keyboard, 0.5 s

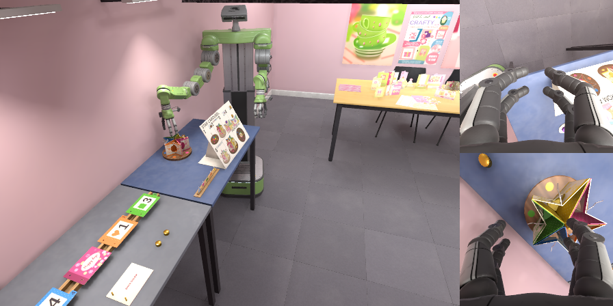R -428 802 1611, 1 100 -2, 55 -2 -83, 98, tips 18 -57 151, 18 57 151, -18 57 151, -18 -57 151. L 182 815 1798, -1 94 -33, -54 -28 -80, 24, tips 19 20 147, 18 -20 146, -18 -20 146, -18 20 146. Base. Camera 952, -2 53 85, 100 4 0

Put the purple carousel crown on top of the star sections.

R> z28 thumb 0 -3 -2 middle 0 1 -1
